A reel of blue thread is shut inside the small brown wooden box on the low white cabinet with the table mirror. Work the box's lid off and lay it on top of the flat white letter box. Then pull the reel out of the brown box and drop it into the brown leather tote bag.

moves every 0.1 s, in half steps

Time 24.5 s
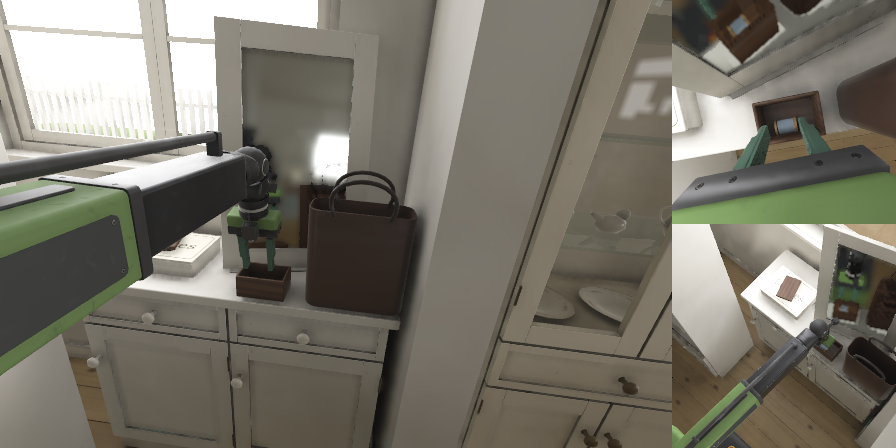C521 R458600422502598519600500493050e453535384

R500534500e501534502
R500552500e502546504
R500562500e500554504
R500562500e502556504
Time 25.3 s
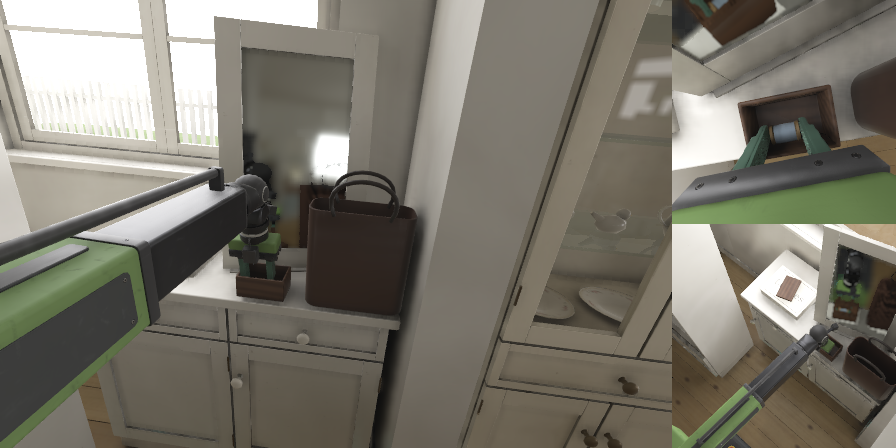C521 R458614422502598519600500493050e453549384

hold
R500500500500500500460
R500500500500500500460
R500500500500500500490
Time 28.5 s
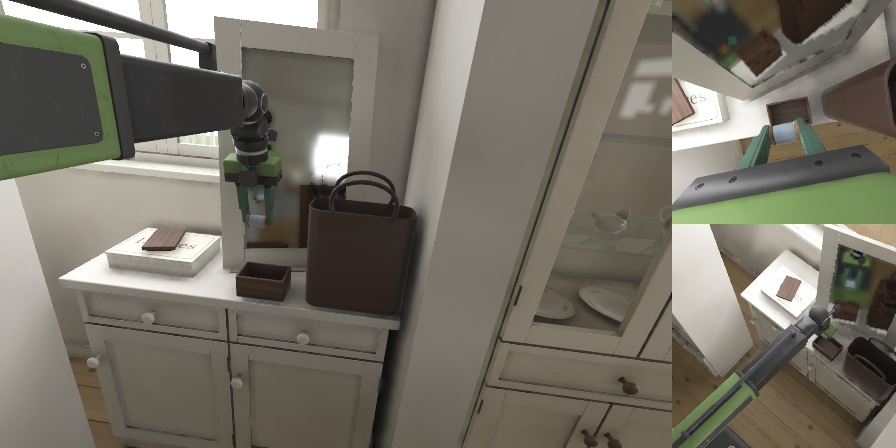C521 R458569422502598520600500493043e453505384

R500434500e501446502
R500440500e502446504
R500450500e501448508
R500462500e501462506
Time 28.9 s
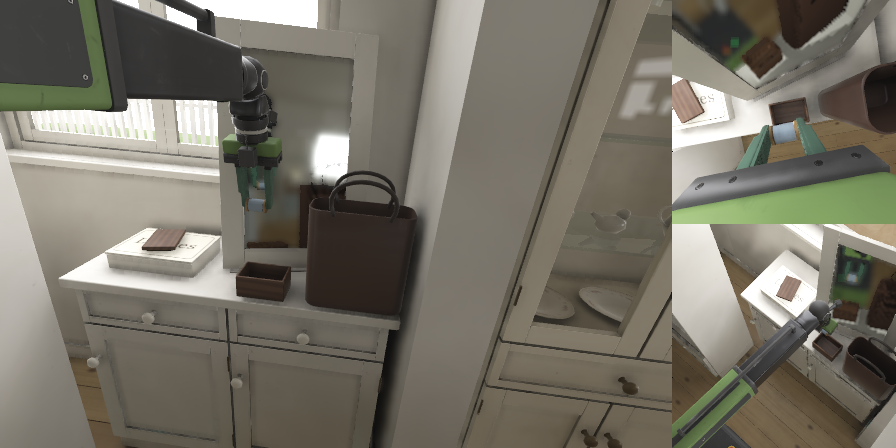C521 R458559422502598519600500493043e453495384

hold
hold
hold
R518496505508496503500
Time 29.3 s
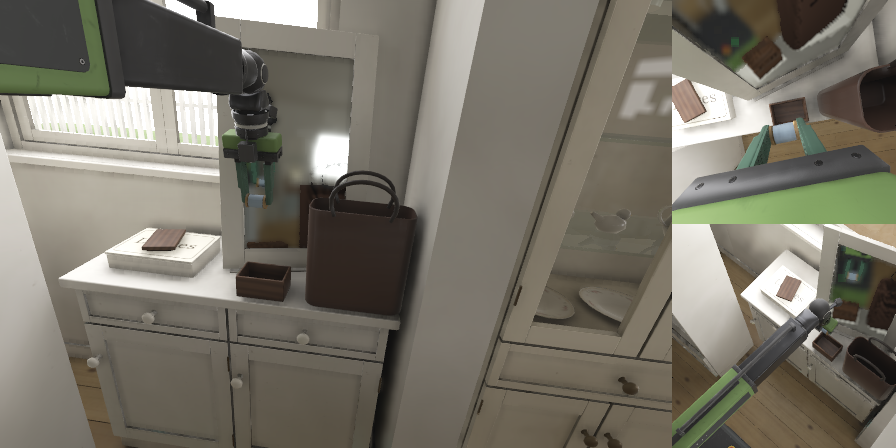C521 R458558422501598519600500493043e453492384

R535490509519492503500
R557480514530488504500
R571470517539488505500
R578460518544486505500
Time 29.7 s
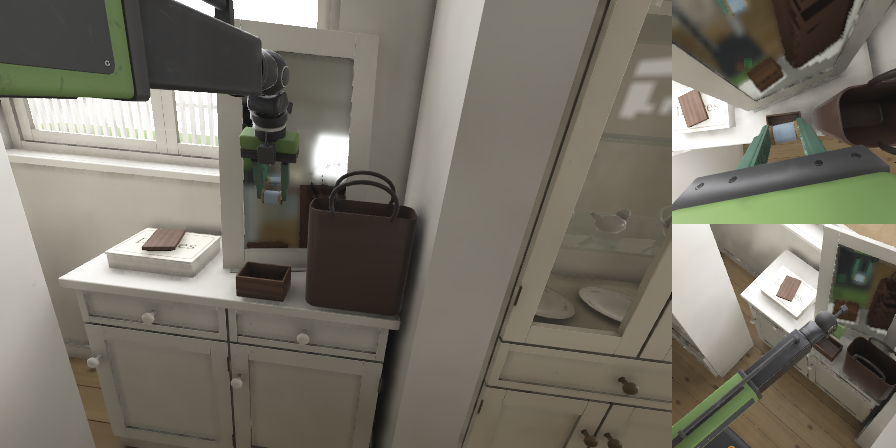C521 R468555424497593537600503500043e462492377

R584454517545486504500
R591450517545486502500
R595452513539486500500
R596466505527488497500
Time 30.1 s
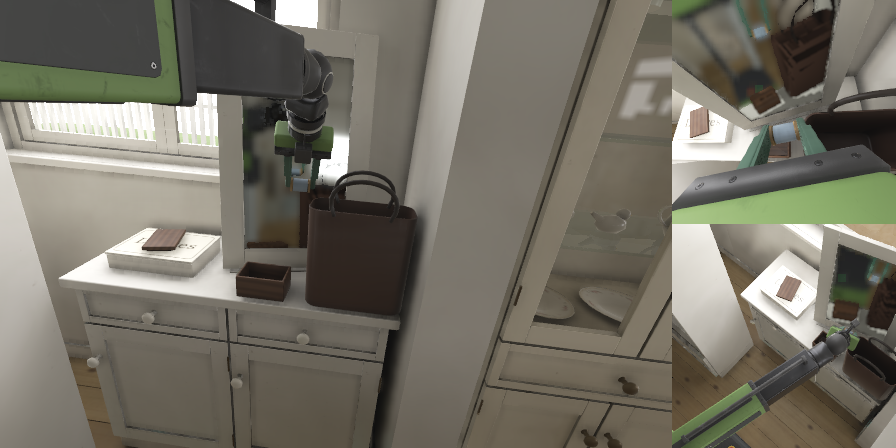C521 R484547427491581558599504510043e478492366

R592484496511490495500
R583508490493494494500
R570526485480496494500
R554540485471498493500
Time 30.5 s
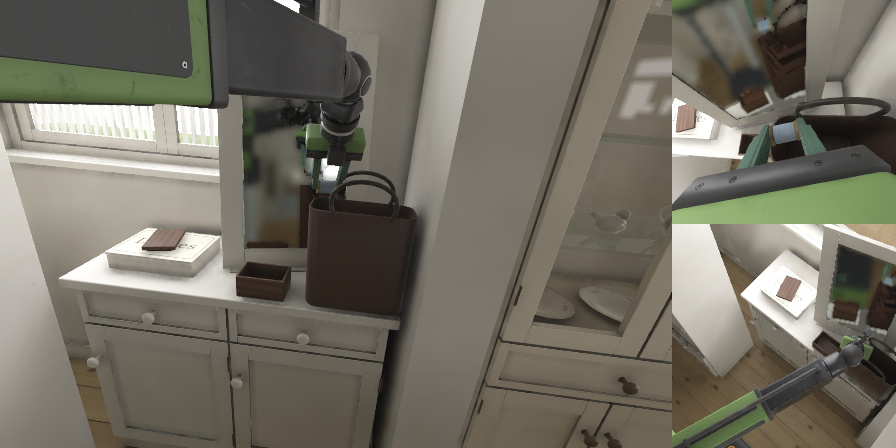C521 R498548425491583555599501514043e492492365

R544542485466498493500
R530536489467498495500
R518528492472500495500
hold
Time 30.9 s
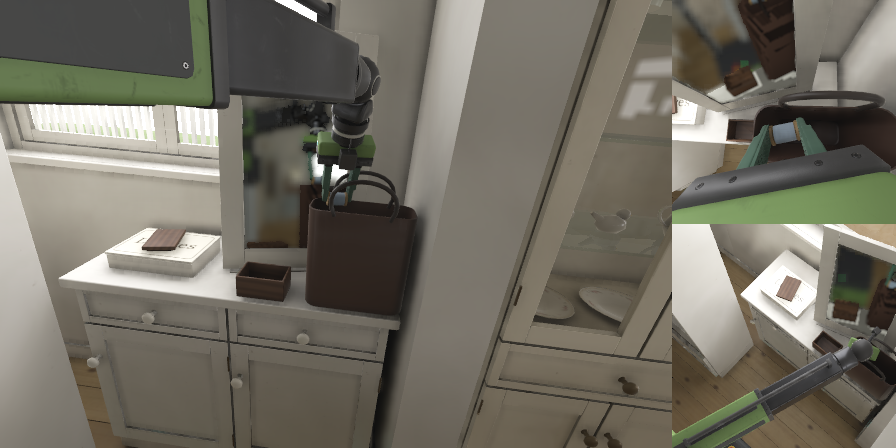C521 R503554423494592538599501515043e496492374

hold
R501502497
hold
hold
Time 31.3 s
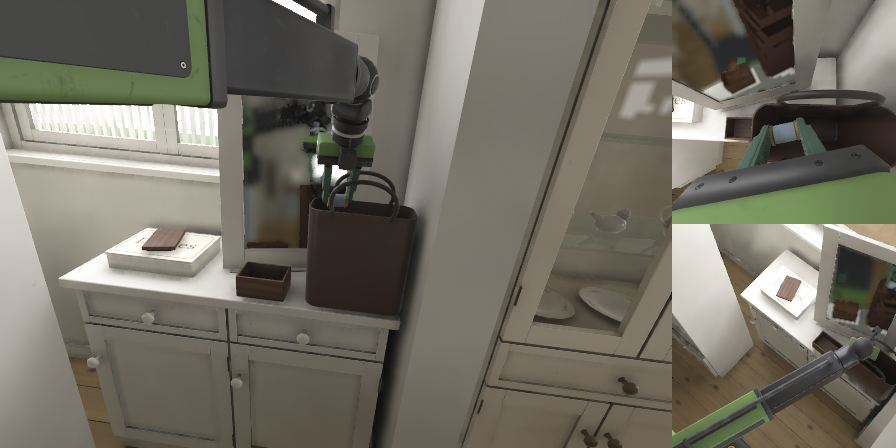C521 R503554423494593537599500515043e496492376

R500500500500500500516
hold
hold
hold
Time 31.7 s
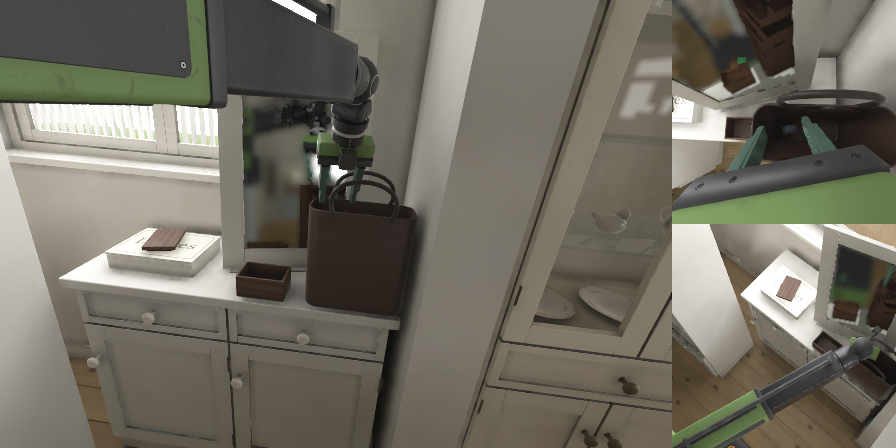C521 R503554423494593537599500515059e496492376

hold
hold
hold
R497494503509500500500
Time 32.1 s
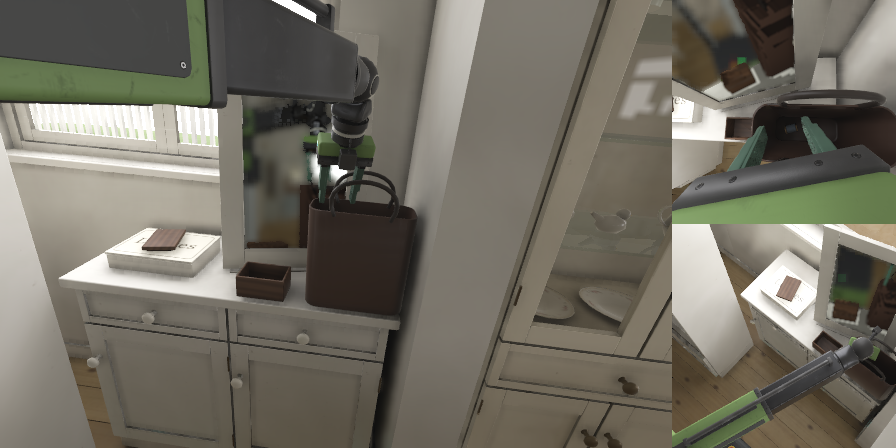C521 R503554423494593537599500515059e496492376

R492484506517498503500
R484470503528500505500
R471460500536500506500
R446456487536500506500
